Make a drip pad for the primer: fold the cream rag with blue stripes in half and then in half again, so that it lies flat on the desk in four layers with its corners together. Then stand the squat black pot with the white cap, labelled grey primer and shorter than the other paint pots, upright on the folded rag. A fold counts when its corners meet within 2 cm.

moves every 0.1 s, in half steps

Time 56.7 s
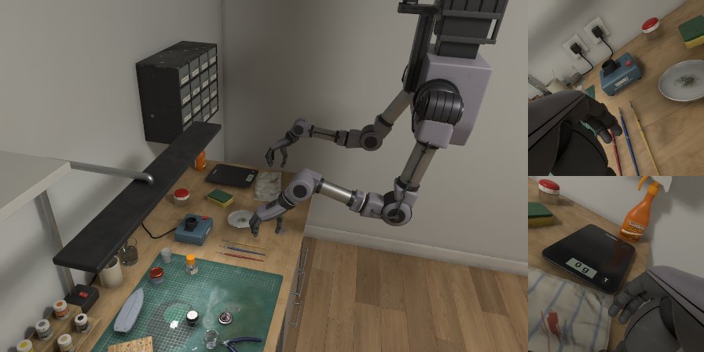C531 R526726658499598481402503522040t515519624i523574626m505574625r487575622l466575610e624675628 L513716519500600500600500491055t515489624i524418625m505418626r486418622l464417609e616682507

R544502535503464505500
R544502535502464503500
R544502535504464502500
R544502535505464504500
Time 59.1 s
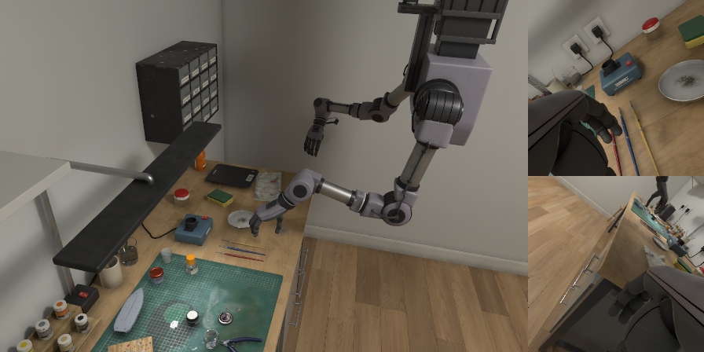C531 R577729697496600497464496407040t515519624i523574626m505574625r487575622l466575610e642660671 L513716519500600500600500491055t515489624i524418625m505418626r486418622l464417609e616682507

hold
B501501501
B505507508
B513518520
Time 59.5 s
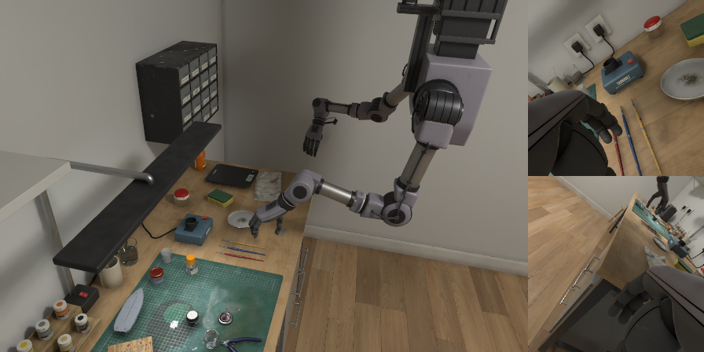C531 R574729696496600497465496406040t515519624i523574626m505574625r487575622l466575610e640660670 L512716516500600500600500493055t515489624i524418625m505418626r486418622l464417609e615682507

R494500495 B521532534
B528542544
B531548550
B531547550
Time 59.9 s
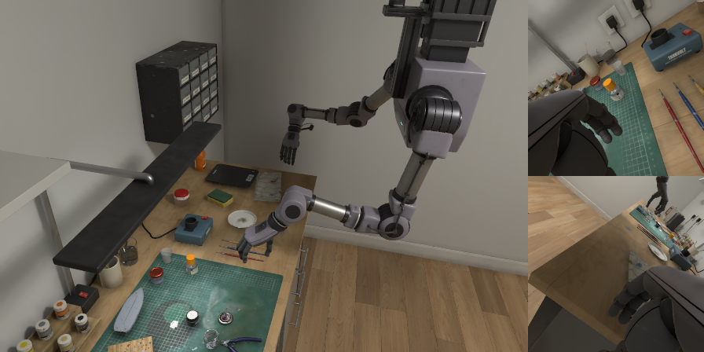C531 R540729669496600497477496403040t515519624i523574626m505574625r487575622l466575610e613660655 L503716483500600500600500506055t515489624i524418625m505418626r486418622l464417609e608682490

B528542545
B522533535
B514520522
hold
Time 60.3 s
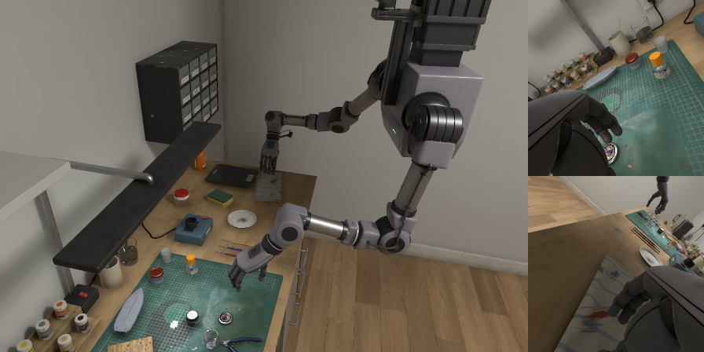C531 R519729647497600496487496401040t515519624i523574626m505574625r487575622l466575610e589660638 L499715459500600500599500515055t515489624i524418625m505418626r486418622l464417609e602682473

hold
hold
hold
hold
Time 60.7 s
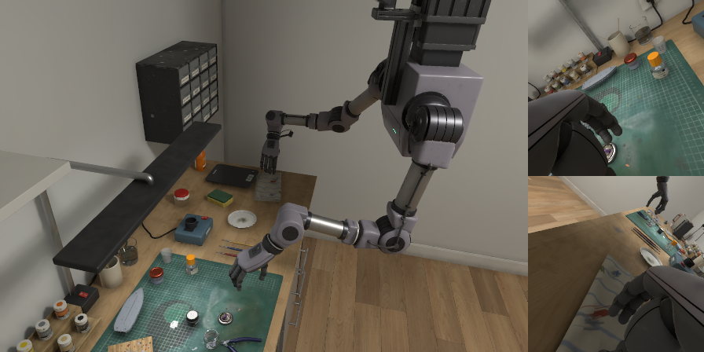C531 R521729649497600496486496401040t515519624i523574626m505574625r487575622l466575610e590660639 L499716461500600500599500514055t515489624i524418625m505418626r486418622l464417609e602682474

hold
hold
R499506498500498500500
R501512497500494500500
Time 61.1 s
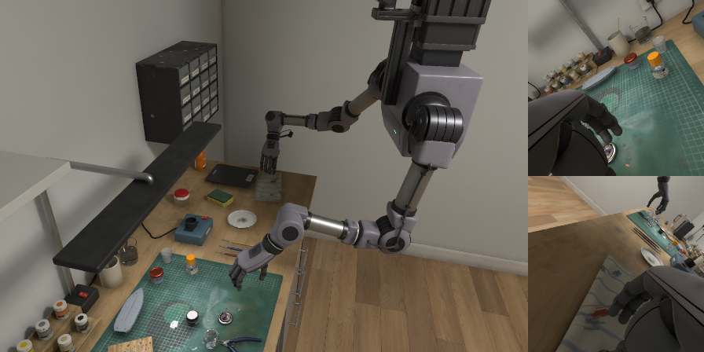C531 R521730649497600496487496401040t515519624i523574626m505574625r487575622l466575610e589660638 L499716461500600500599500514055t515489624i524418625m505418626r486418622l464417609e602682474

R501518497500492500500
R502524496501492502500
R502526496501492502500
R501524497
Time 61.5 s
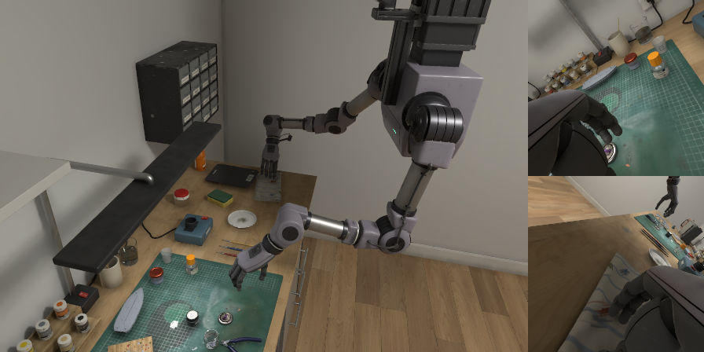C531 R521734648496600497493496400040t515519624i523574626m505574625r487575622l466575610e585660636 L499716461500600500599500514055t515489624i524418625m505418626r486418622l464417609e602682474

R500520500
R500516500500498500500
R502512499
R499506498
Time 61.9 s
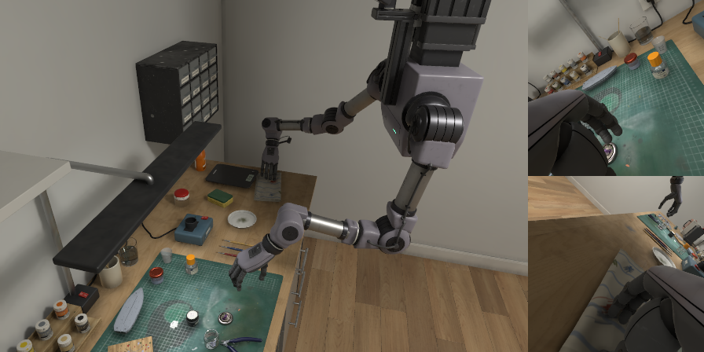C531 R521737648496600497494496400040t516519624i523574626m505574625r487575622l466575610e582660634 L499716461500600500599500514055t515489624i524418625m505418626r486418622l464417609e602682474

hold
hold
R503504498500502500500
R509504499500504500500
R515504497500506500500t499500501
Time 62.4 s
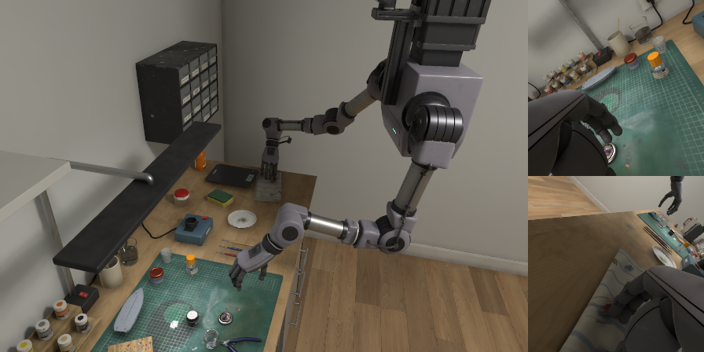C531 R521737648496600498493497400040t515519624i523574626m505574625r487575622l466575610e584660634 L499716461500600500599500514055t515489624i524418625m505418626r486418622l464417609e602682473

R521502495499510498500
R525504495497512499500
R528506495498512501500t501500500
R530506494500512500500
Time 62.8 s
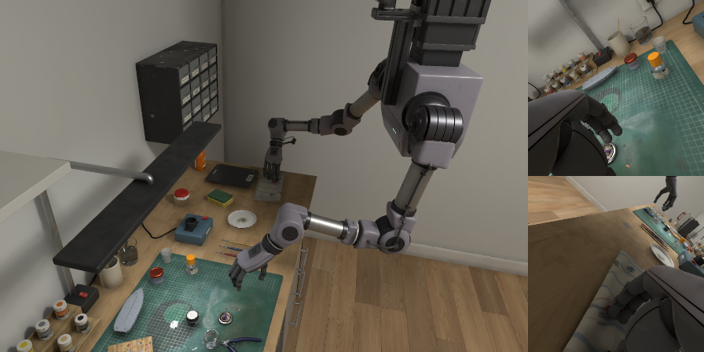C531 R525737648495600498485497401040t513520625i523574626m505574625r487575622l466575610e593663637 L499716461500600500599500514055t515489624i524418625m505418626r486418622l464417609e602682473

R529504492499512498500t502499500
R523504494497510499500t503499500
R517504496497508499500
R511504495
